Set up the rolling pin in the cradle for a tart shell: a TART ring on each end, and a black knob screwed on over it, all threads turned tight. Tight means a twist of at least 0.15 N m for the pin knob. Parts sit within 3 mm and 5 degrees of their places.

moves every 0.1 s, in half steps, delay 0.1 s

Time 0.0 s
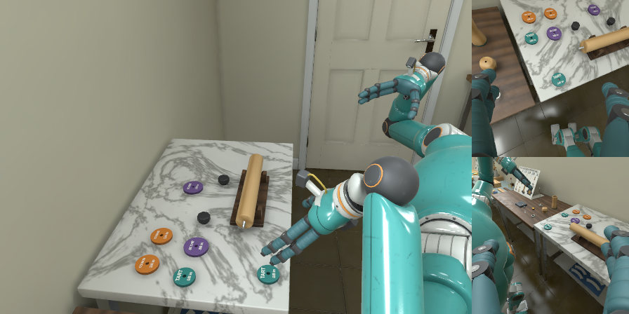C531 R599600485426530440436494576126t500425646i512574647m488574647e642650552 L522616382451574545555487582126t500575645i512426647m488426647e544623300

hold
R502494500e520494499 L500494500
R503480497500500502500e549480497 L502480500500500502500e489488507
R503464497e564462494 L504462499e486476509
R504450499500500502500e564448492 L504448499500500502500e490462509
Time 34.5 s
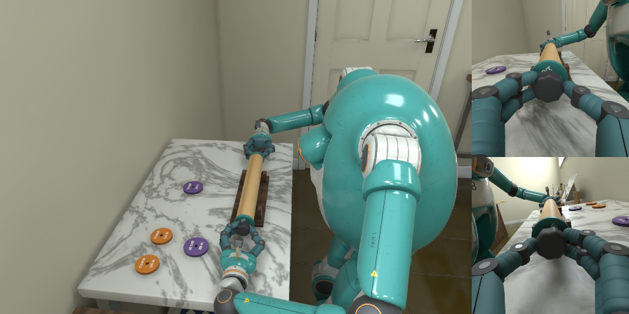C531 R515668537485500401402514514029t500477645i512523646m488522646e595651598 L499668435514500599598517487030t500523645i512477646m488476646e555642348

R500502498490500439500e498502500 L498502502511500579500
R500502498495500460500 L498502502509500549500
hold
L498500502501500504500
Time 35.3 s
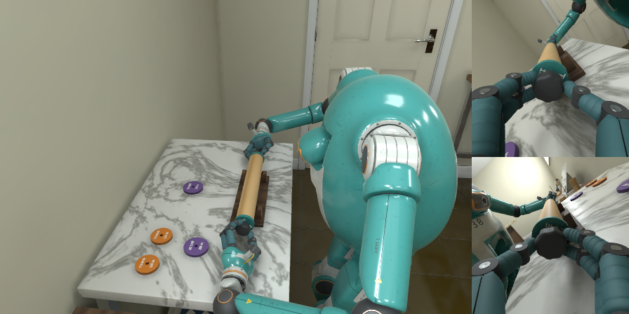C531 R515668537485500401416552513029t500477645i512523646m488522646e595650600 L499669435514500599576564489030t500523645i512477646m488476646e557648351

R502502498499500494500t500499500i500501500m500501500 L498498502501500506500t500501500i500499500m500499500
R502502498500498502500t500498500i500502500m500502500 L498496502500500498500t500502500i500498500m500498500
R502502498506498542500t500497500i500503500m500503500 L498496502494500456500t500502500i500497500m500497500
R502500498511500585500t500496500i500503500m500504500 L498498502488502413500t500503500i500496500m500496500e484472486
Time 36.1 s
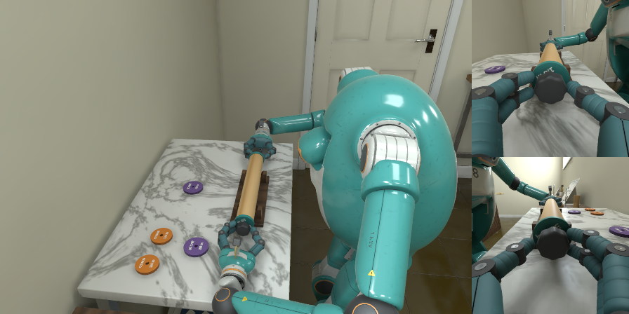C531 R515668536485500401402485515038t500472645i512528647m488526646e597658593 L499668436514500599599499486039t500528645i512472646m488472646e552640348

R500498500507500552500m500501501 L500500500491500449500e466450490
R500502500507500550500i500499500m500501501 L502502502493502450500e457442494
R500498500505500540500t500504500i500495500 L500496500495500460500t500496500i500505500m500504500e455442498
R500502500503500522500i500495500 L498502498495500476500e472464500
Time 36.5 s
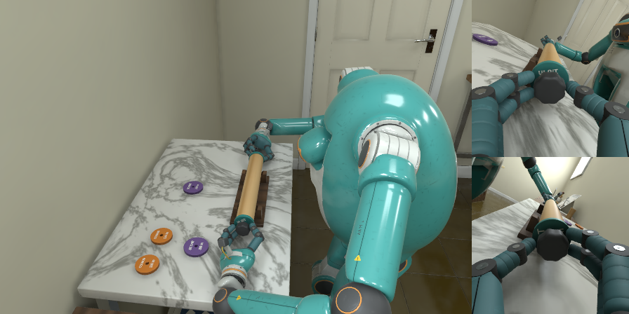C531 R515668536486500401418444512037t500473645i512527647m488528647e597662588 L499668436514500599589457487037t500527645i512473646m488473646e544628345

R500500500497500480500t500504501i500495500 L500500500503500520500t500496500i500505500m500504500e484480500
R500500500491500431500t500500501i500499499m500498499 L500502500512498571500t500501500i500505500m500504500
R500500500486500399500t500504499i500496499m500495499 L500500500514498601500t500497499i500502499m500502499
R500500500483500389500t500508497i500492498m500492498e495460539 L500500500515498609500t500491497i500505498m500505498
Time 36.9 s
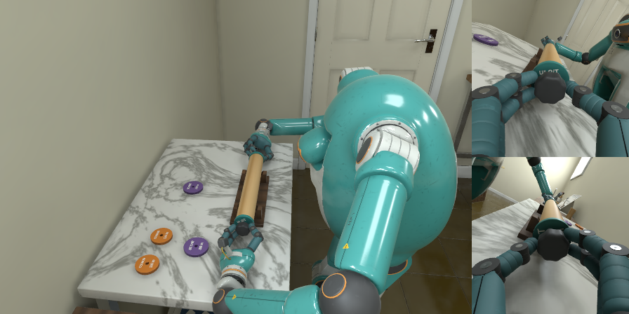C531 R515668536485500401411456513032t500476646i512524647m488528647e597661590 L499668435514500599594470487032t500526646i512477647m488476647e541624345

R500502500483498387500t500512495i500489497m500490498 L502500500515500613500t500485495i500508497m500508497
R500504502485498387500t500510496i500490497 L500500498517498613500t500487496m500508498
R500504502488500413500t500505499i500496499m500496499 L500500498513498585500t500495499i500504499m500504499
R502504502494500456500t500500501i500501500m500501500 L500500498506500542500t500502500i500499500m500499500
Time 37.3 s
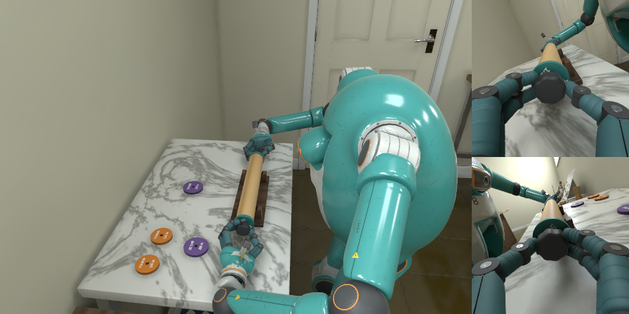C531 R515668536486500401408536513029t500477645i512523646m488525646e595653597 L499668436514500599586550488030t500524645i512477646m488477646e546630345

R502504502498500486500t500499500i500503500m500503500 L500500498502500514500t500503500i500498500m500498500
R502504500499500494500t500497500i500504500m500504500 L500500498501500504500t500504500i500497500m500497500
R502502500505500525500t500496499i500504500m500505500 L500500500497500474500t500504500i500497500m500497500
R500500500512500571500i500503500m500502500e506522483 L500498502490502429500t500502500i500497500
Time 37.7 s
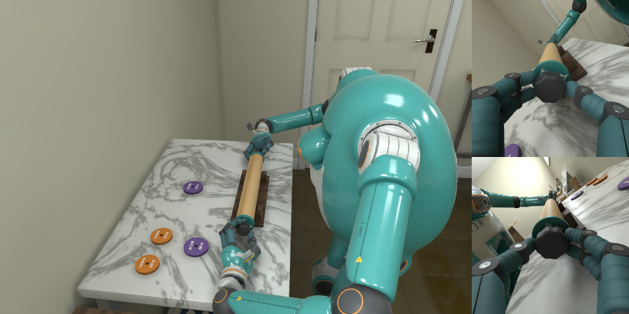C531 R515668536486500401417555512035t500475646i512526647m488527646e595651599 L499668435514500599574566489035t500527645i512475646m488475646e547631345

R500500500514500601500t500497500m500499500 L500498502484502397500t500501500i500497500m500498500
R500500500515500611500t500499500i500499500m500500501 L500500500483502389500i500499500m500500501
R500498500517500611500t500502500m500499500e505536465 L500500500483502389500t500498500i500502500m500502500
R500500500517500611500t500506499i500495499m500497499 L500502500483502389500t500494499i500505499m500505499
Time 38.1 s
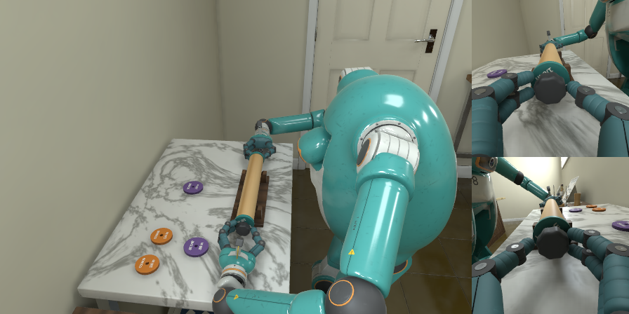C531 R515668537486500401401492514040t500471645i512529647m488529647e597658593 L499668435514500599599506486040t500529645i512472646m488472647e543626345

R500500500512500585500t500505500i500495500m500491500 L500500500488500415500t500493500i500505500m500505500
R500500500506500544500t500504500i500495500m500490500 L500500500494500456500t500496500i500504500m500504500e486484502
R500500500498500486500t500499500i500500501m500501500 L498500500502500514500t500502501i500504501m500500501
R500500498491500431500t500504499i500497499m500499499e501474526 L498500500509500569500t500498500i500501500m500502500e502504502
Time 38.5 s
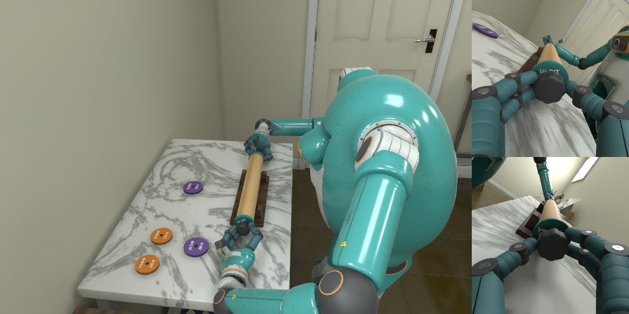C531 R515668537486500401423437511032t500476645i512525647m488525647e597663587 L499668435514500599585448488032t500526645i512476646m488476647e539621345

R502500498484500399500t500509497i500493498m500495498 L500502500514498601500t500492498i500504499m500505499
R500500500483500389500t500513496i500490497m500491498 L500500500517498611500t500486495i500507497m500509497
R500504502483500387500t500509497i500494498m500492498e493460539 L500502500517498611500t500488496e528536498
R500504502485498389500t500509497i500493498 L500500498515498611500t500492497i500505498m500506498
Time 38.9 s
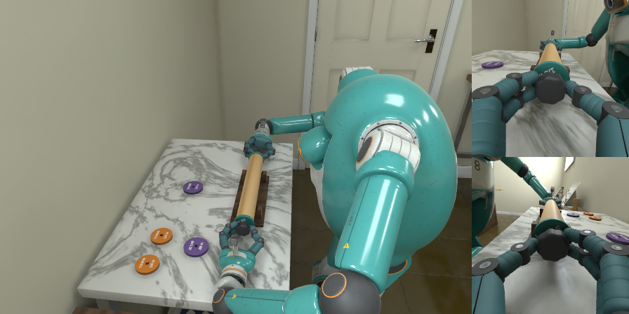C531 R515668536485500401401496515029t500478645i512523646m488525646e597657593 L499668435514500599599510486030t500525645i512478646m488477647e541624345

R500504502488498415500t500504499i500497499m500496499 L500500498512498585500t500496499i500502499m500503499
R500504502494500458500t500500499i500501500m500501500 L498500498506500542500t500501500i500500501m500500501
R502506502500500486500t500499500i500502500m500502500 L498500498502500514500t500502500i500499500m500498500
R502504502501500496500t500498500i500503500m500504500 Lt500503500i500498500m500497500
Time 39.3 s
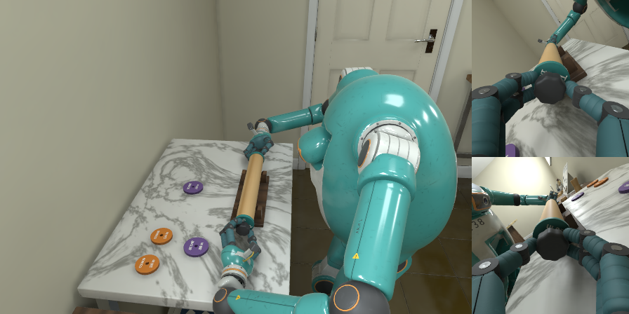C531 R515668536486499401416553512031t500476645i512524646m488525646e595651599 L499668435514500599576564489032t500525645i512476646m488477647e545629345

R500502500503500526500t500498500i500503500m500504500 L500500500497500474500t500504500i500496500m500496500
R500500500510500571500t500498500m500502500 L500500500490500429500
R500500500514500603500e508536469 L500500502486502399500i500497500m500497500
R500498500517502611500t500498500i500499500 L502500502485502389500t500499500i500499500m500500499
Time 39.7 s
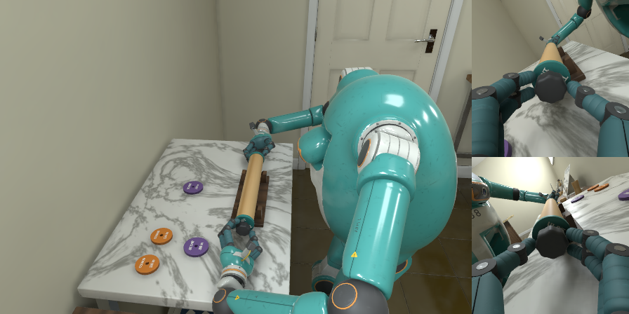C531 R515668537486500401407533513037t500473645i512527646m488529646e596653597 L499668435514500599588546488039t500530645i512473647m488473647e544627345

R500500500517502611500i500499500m500498500 L500500500483502387500t500498500
R500500498517500611500t500500501m500499500 L500500500483502389500t500499500i500501500m500501500
R500500500512500585500t500504500i500495500m500491500 L500500500489502417500t500492500i500505500m500504500
R500500500506500546500t500504500m500490500 L500500500494500454500t500495500
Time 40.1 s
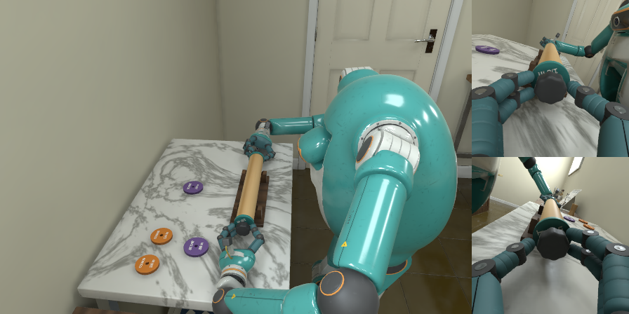C531 R515668537485500401413453513038t500472645i512527646m488528646e597662589 L499668435514500599593466487039t500529645i512472647m488473646e539622346

R500500500498500486500t500505500i500495500m500499500e499490510 L500500500502500512500t500495500i500505500m500505500
R502500500491498431500t500504500i500501500m500502499 L500500500509498569500t500501500i500505500m500504500
R502502500484498397500t500502500i500498500m500496499 L500502500514498603500i500505500m500499500
R500502500483500389500t500506498i500494498m500490498 L500502500517498611500t500495498i500502499m500502499
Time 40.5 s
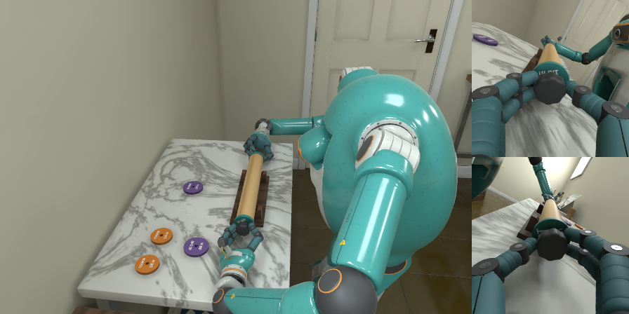C531 R515668537486500401411456513032t500476646i512525647m488526647e597661590 L499668435514500599594470487032t500526646i512478647m488477647e540622346

R500500500485500387500t500507497i500490497m500488497e495458541 L500500498517498611500t500488497i500504498m500505498
R500500500485498389500i500492498m500492498 L500500498515498609500t500485496i500507498m500508498
R500500500487500417500t500503499i500497499m500497499 L500500498511498583500t500494498i500504499m500504499
R500500500494500458500t500500501i500501500m500501500 L498500498506500542500t500502500i500500501m500499500
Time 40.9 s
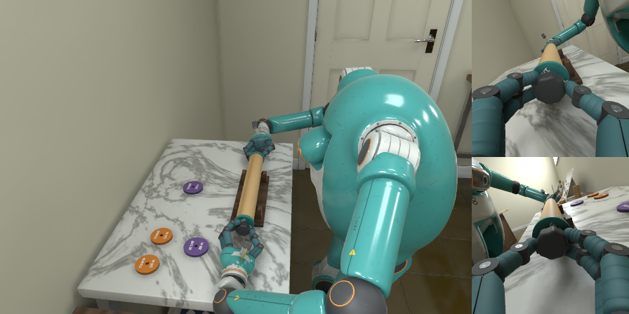C531 R515668536486500401408537513029t500477645i512524646m488522646e596653597 L499668435514500599586550488030t500524645i512478646m488477646e544628345

R502502500498500486500t500499500i500503500m500503500 L498498498502500514500t500504500i500499500m500498500
R500502500499500496500t500497500i500504500m500504500 L498500500501500506500t500505500i500497500m500496500
R500500500503500526500t500496500i500505500m500505500 L500500500497500474500t500505500i500496500m500495500
R498498500510500571500t500496500i500503500e506524481 L500500500490502429500t500503500i500495500
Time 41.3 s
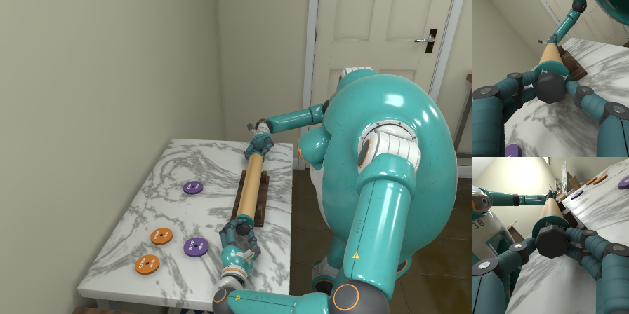C531 R515668536486500401417555512034t500475645i512527646m488525646e595651599 L499668435514500599574566489035t500529646i512477647m488475646e545629345

R500500500514500601500t500497500i500501500 L500500500486502397500t500501500i500495500
R500500500517500611500t500499500m500499500 L500500500483502389500t500499500i500499500m500500501
R500500500517502613500t500503500i500498500e505536465 L500498502483502389500t500498499i500502499m500501500
R502500500517500611500t500507498i500496499m500496499 L500500500483502389500t500494498i500507498m500504499
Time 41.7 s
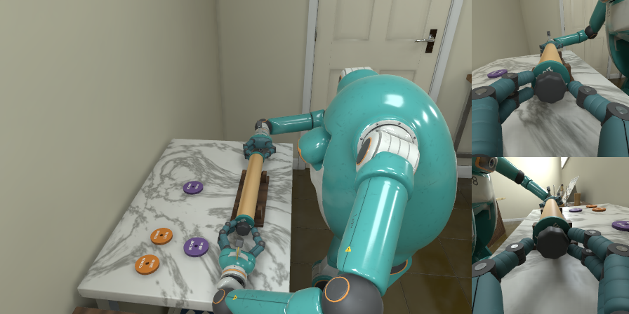C531 R515668537486500401401492514041t500471646i512530647m488528646e597658593 L499668435514500599599506486042t500531646i512472647m488471646e541624345

R502500500512500585500t500505500i500492500m500495500 L500500500488500415500t500492500i500505500m500508500
R500500500506500544500t500504500i500490500m500501500 L500500500494500456500t500490501i500504501m500504501
R500500500498500486500t500503501i500496501 L500502500502500514500t500502501i500498500m500504500
R500500500491500431500t500501500i500499500m500498500 L500500500509500569500t500499499i500503499m500502499
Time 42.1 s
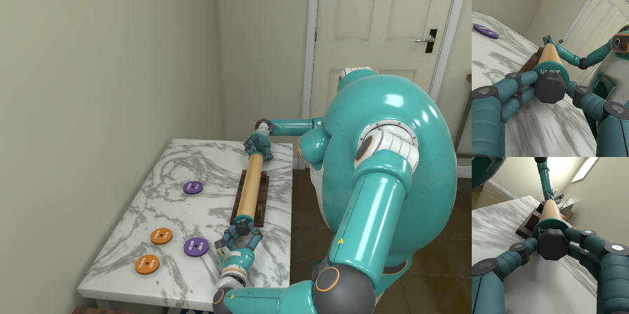C531 R515668537485500401423437511032t500476645i512524647m488526646e597663587 L499668435514500599585449488032t500525645i512476647m488476647e538620346

R500502498484500399500t500506498i500496498m500493499 L500500502514498601500t500494497i500507498m500505498
R500502500483500389500t500510496i500492497m500490498e495460539 L500498500517498611500t500489497i500509498m500507498
R500502500485498387500t500512496i500490497m500490498 L500500498517498611500t500492497i500507498m500506498
R500502500485498387500t500512496i500489497m500489497 L500500498517498611500t500491497i500508498m500507498
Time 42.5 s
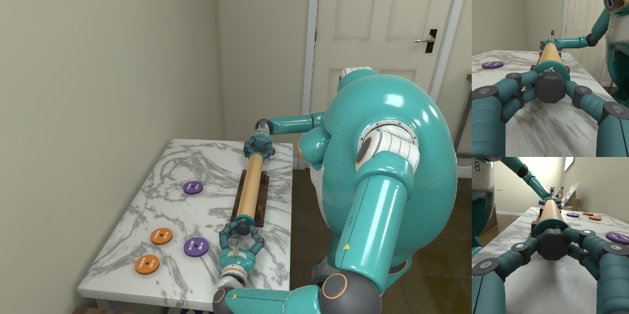C531 R515668537485499401401496515030t500478645i512523646m488526646e597657593 L499668435514500599598511486030t500525645i512477646m488477646e541624345

R500504500489500417500 L500500498511498583500t500490497i500509498m500508498
R502504500495500460500i500490497 L500500498505498540500t500489497i500509497
Rm500491498 Lt500488497i500511497m500509497
hold
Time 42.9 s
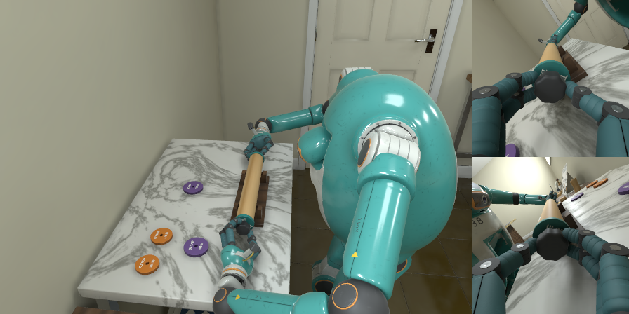C531 R515668536486500401415552512029t500478645i512523646m488525646e595651598 L499668436514500599576564489030t500524645i512477646m488478646e545628345

hold
hold
R502506500500500498500t500506498i500495499m500495499 L500500498500500500500t500494499i500505499m500505499
R502506500499500496500t500499500i500499500m500499500 L500500498500500502500t500500499i500501500m500501500
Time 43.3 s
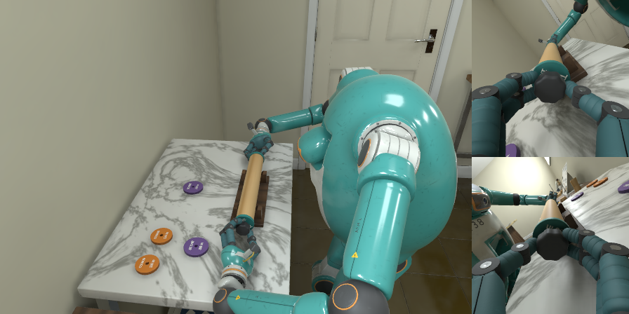C531 R515668536486500401416552512029t500478645i512523646m488525646e595651598 L499668436514500599576564490029t500524645i512477646m488478646e545629345

R502504500501500494500t500499500i500502500m500502500 L500500498501500504500t500501500i500499500m500498500
R502504500502500502500t500498500i500503500m500503500 L500500500500500498500t500502500i500497500m500497500
R502502500506500544500t500497500i500504500m500504500 L500498500494502458500t500503500i500496500m500496500
R502502500512500587500e507530475 L500498500488502413500t500503500
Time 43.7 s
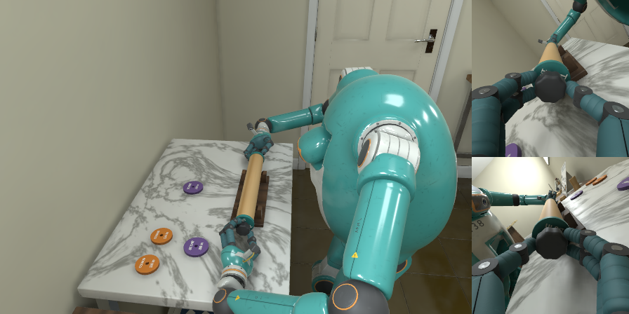C531 R515668537485500401416554512034t500475645i512525647m488526646e595651599 L499668435514500599576565489034t500526645i512475647m488476647e545629345

R500500500516500607500i500502500m500501500 L500500500484502393500
R500500500517500611500i500499500m500498500 L500500500483502389500t500499500i500501500m500501500
R500500500517500611500i500499500 L500500500483502389500i500501500m500501500
R500500500514500603500t500504500i500496500m500496500e502532467 L500500500484502397500t500496500i500505500m500504500
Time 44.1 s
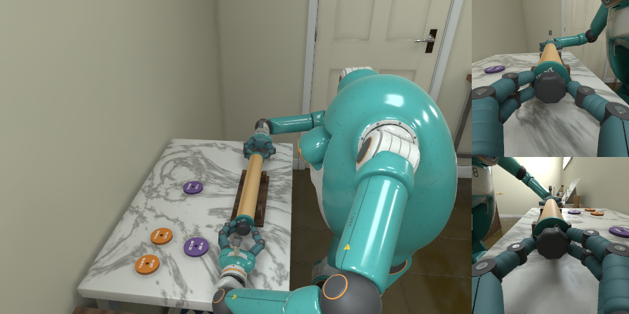C531 R515668537486500401402484514038t500473645i512528647m488528646e597659592 L499668435514500599599498486039t500529645i512473647m488473647e540623345

R500500500509500569500t500505500i500495500m500495500 L500502502491500431500t500495500i500506500m500505500
R500500500503500524500i500495500 L500502500497500476500i500506500m500505500
R500498500495500464500t500505500i500500499m500501500 L500498500505500538500t500501500i500506500m500505500
R500500500489500415500t500503499i500497499m500498499 L500500500511498585500t500497499i500503499m500502499
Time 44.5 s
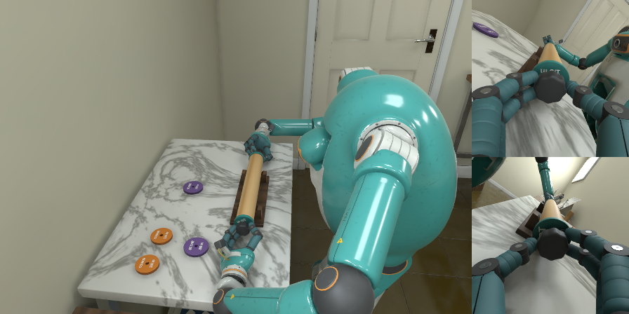C531 R515668537486500401422438511032t500476646i512525647m488525647e597663587 L499668435514500599585449488032t500526646i512477647m488477647e538620346

R500500500483500391500t500508497i500493498m500494498 L500500500516498607500t500491497i500505498m500505498
R500500500483500387500t500512495i500489497m500489497e497460539 L500500500517498611500t500485496i500508497m500508497e526532499
R500502500483500389500i500489497 L500500500517498611500t500486496i500509497m500510497
R500502500486500395500t500509497i500492498m500493498 L500500498514498605500t500490497i500507498m500507498
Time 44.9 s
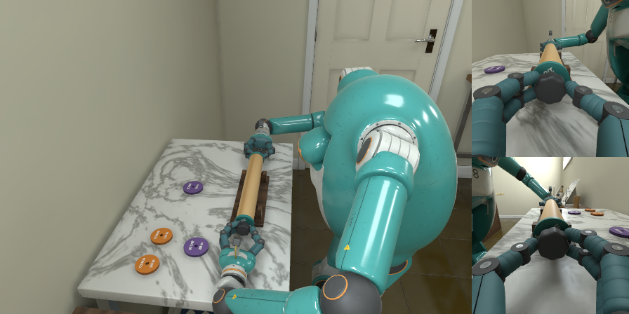C531 R515668536486500401401505514030t500477645i512525646m488524646e597657594 L499668436514500599597518486030t500526645i512479647m488478646e542625345

R500502500491500433500t500503500i500498500m500498500 L500500498509498567500t500497499i500502499m500502499
R500502502496500472500t500499500i500501500m500502500 L500500498504500528500t500502500i500499500m500499500
R500504500499500492500t500498500i500503500m500503500 L498500498501500508500t500503500i500498500m500498500
R500502500501500504500t500497500i500504500m500505500 L498500500500500498500t500504500i500497500m500497500
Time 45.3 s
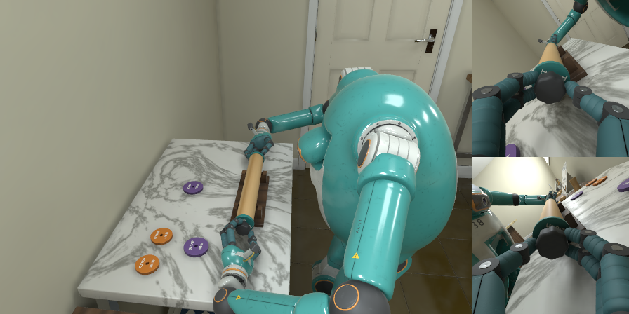C531 R515668537485500401417554512031t500476646i512525647m488524646e596651599 L499668435514500599575565489032t500526645i512478647m488477647e545629345

R500500500506500544500t500497500i500504500 L500500500494500456500t500503500i500496500m500496500
R500500500512500587500i500502500m500502500e505528477 L500500500488502413500i500496500m500496500
R500500500516500607500t500497500 L500500500486502393500t500499500i500495500m500497500
R500500500517500611500t500499500m500501500 L500500500483502389500t500498500i500499500m500499500
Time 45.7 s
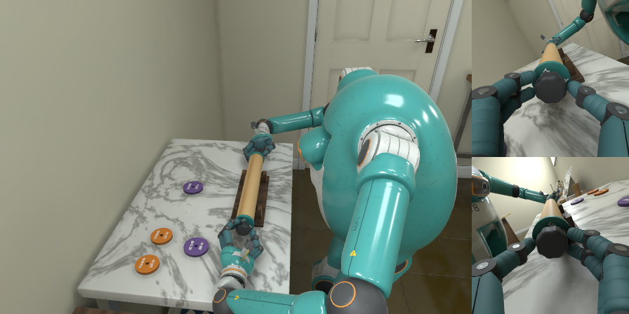C531 R515668536486500401404525514039t500473645i512529647m488528646e596654596 L499668435514500599591539487039t500530645i512474647m488473647e543627345

R500500500517500613500i500498500m500499500 L500500502483502387500m500501500
R500500500516500603500t500504500i500496500m500497500 L500502500484502395500t500496500i500505500m500504500
R500500500509500569500t500505500i500489500m500490500 L500500500491502431500t500495500i500506500m500505500
R500500500503500524500t500505500i500495500 L500500500497500478500t500495500i500506500m500505500
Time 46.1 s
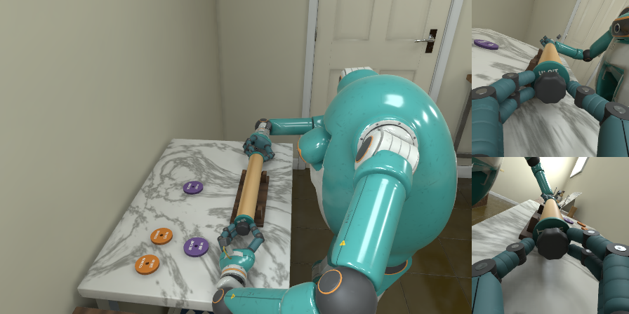C531 R515668537486500401416447512038t500472645i512527647m488528646e597663588 L499668435514500599590459487037t500528645i512474647m488473647e538621346

R502500500495500462500t500505500i500499500m500502500e502484518 L500500500505498538500t500501500i500502500m500505500
R502502498488500413500t500502499i500498499m500498499 L500500500511498585500t500499500m500501500
R502502498483500391500t500506498i500493498m500493498 L502500500516498607500t500493498i500505498m500503499
R500500500483500389500t500510497i500488497m500487497 L502500500517498611500t500489497i500508498m500506498
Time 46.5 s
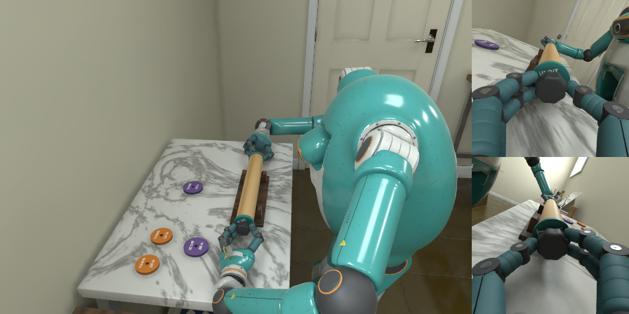C531 R515668537485500401408464513032t500477646i512524647m488526647e597661590 L499668435514500599597477487033t500527646i512477647m488477647e539622345

R500502500483498387500t500512496i500487497m500487497e493456539 L500500500515498611500t500489497m500507498
R502502500484498393500t500509498i500491498m500491498 L500500498514498605500t500493498i500506498m500505498
R502504500491500431500t500503499i500498499m500498499 L500500498509500567500t500498500i500502500m500502500
R502504500496500470500t500499500i500502500m500502500 L500500498504500528500t500501500i500499500m500499500
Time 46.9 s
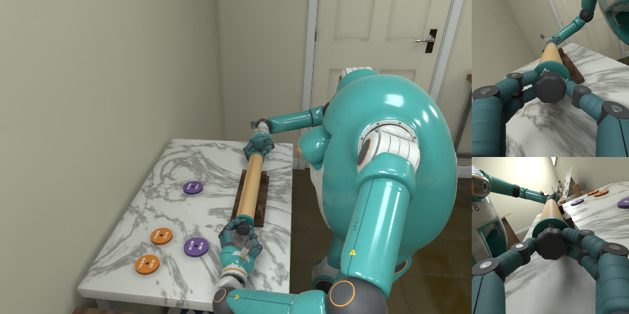C531 R515668537486499401410543513029t500477645i512522647m488524646e596652598 L499668436514500599583555488030t500525645i512477647m488477647e544628345

R502504500499500490500t500498500i500503500m500503500 L500500498501500508500t500503500i500498500m500498500
R502502500502500502500t500497500i500504500m500504500 L500500500499500496500t500504500i500496500m500496500
R502500500508500543500t500497500i500504500m500504500 L500500500494500456500t500504500i500496500m500495500
R500500500512500587500m500502500 L500500500488500415500t500502500i500496500
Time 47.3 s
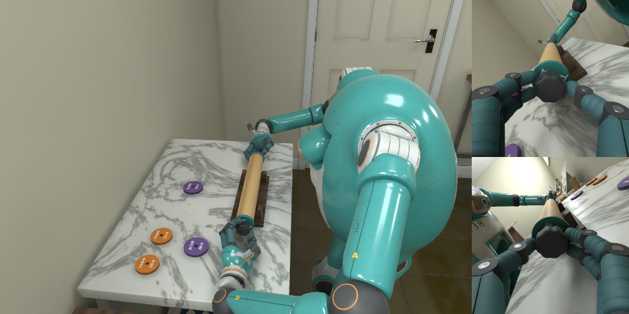C531 R515668536485500401417554512035t500474646i512526647m488527647e596651599 L499668435514500599576565489036t500528646i512475647m488475647e545628345

R500500500515500609500t500497500i500502500e506538467 L500500500486502393500
R500500500517500611500t500500499i500499500m500498500 L500500502485502389500t500498500i500500499m500501500
R500500500517500611500t500501500 L500500502483502387500
R500500500514500603500t500504500i500495500m500496500 L500500500484502397500t500496500i500505500m500505500
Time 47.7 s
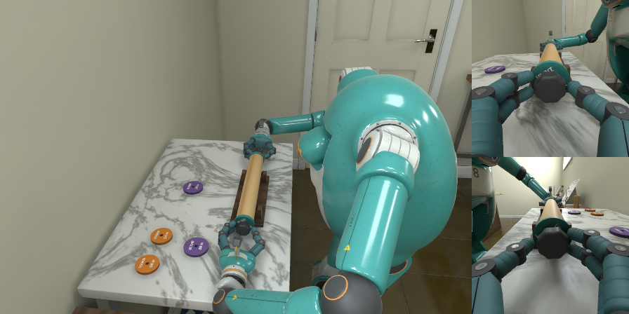C531 R515668537486500401402484514040t500471645i512529647m488529647e597659592 L499668435514500599599498486041t500529646i512472647m488471647e541624345

R500500500509500569500t500504500i500494500m500495500 L500500500491502433500t500495500m500506500
R500500500503500524500t500505500i500494500m500495500 L500500498497500476500t500495500i500505500m500506500
R500500500495500462500t500505500i500499499m500501500 L500500498505500536500t500501500i500505500m500506500
R500500500488500413500t500501500i500498499m500499500e503470534 L500500500511498585500i500505500m500501500
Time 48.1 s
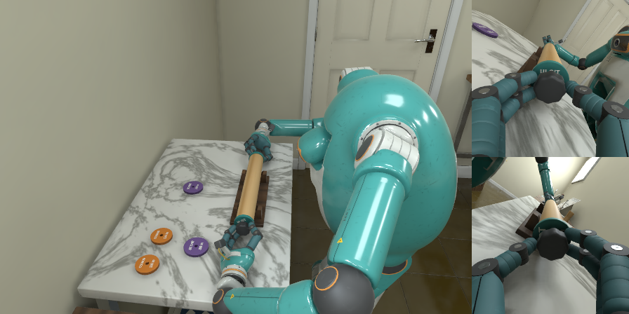C531 R515668537486500401423438511032t500475645i512525647m488525647e597664587 L499668435514500599585449488033t500526646i512476647m488476647e538620346

R500500500486500393500t500505498i500494498m500494498 L500500500517498609500t500495499i500502500m500503499
R500500500483500389500t500509497i500489498m500490498 L500500500517498611500t500488497i500504498m500506498
R500500500483500387500i500491498m500493498e493460537 L500500500517498611500t500484495i500508497m500510497
R500502500484500397500t500506498i500494498m500496499 L500500500514498603500t500488497i500507498m500508498
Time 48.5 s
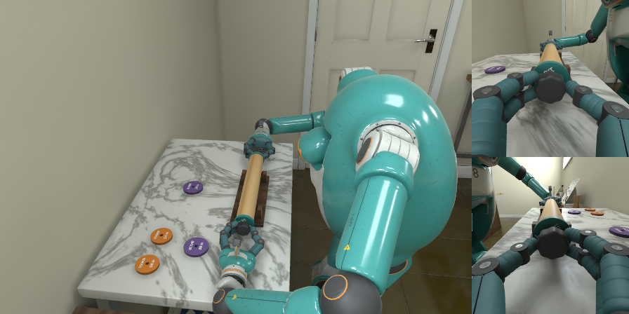C531 R515668536485500401401505514030t500477645i512524647m488524646e597657594 L499668435514500599597519486031t500526646i512478647m488478647e542625345

R500502500491500433500t500502500i500498500m500499500 L498500498509498567500t500497499i500502499m500502499
R500502500496500472500t500499500i500502500m500502500 L500500498504500528500t500502500i500499500m500499500
R500502500499500492500t500498500i500503500m500503500 L500500498501500510500t500504500i500498500m500498500
R500500500501500504500t500497500i500504500m500505500 L500498500500500498500t500504500i500497500m500496500
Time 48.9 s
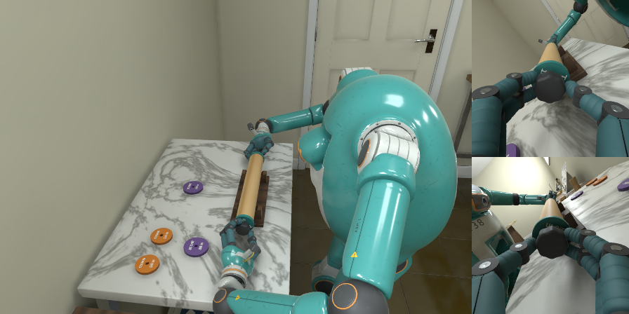C531 R515668537485500401417554512032t500475646i512525647m488524646e596651598 L499668435514500599575565489032t500526646i512477647m488477647e544628345

R500500500506500544500t500497500i500504500 L500500500494500456500t500505500i500495500m500495500
R500500500514500587500t500497500i500502500e505530475 L500500500488502413500t500502500i500494500m500495500
R500500500516500607500 L500500500485502391500i500496500
R500498500517500611500t500501500i500498500m500499500 L500500502483502389500t500499500i500501500m500501500
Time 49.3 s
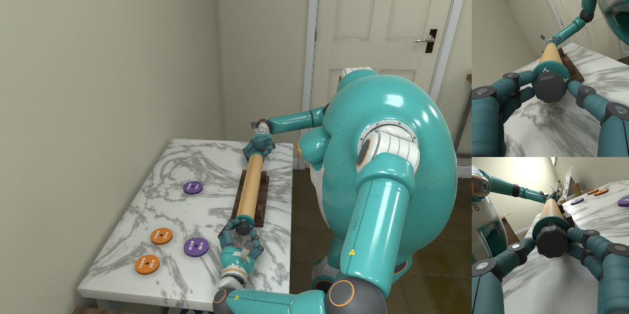C531 R515668537485500401404525514040t500472646i512529647m488528646e596655596 L499668435514500599591539487042t500531646i512472647m488472647e543626345

R500500500515500611500t500501500e503536463 L500500500483502389500t500496499i500505499m500504499
R500500500514500605500t500504500i500496500m500496500 L500500500486502395500t500496500i500504500
R500500500509500569500t500505500i500495500m500490500 L500500500491502431500t500489500i500505500m500506500
R500500498503500522500t500505500i500495500m500501500 L500500500497500478500t500495500i500505500
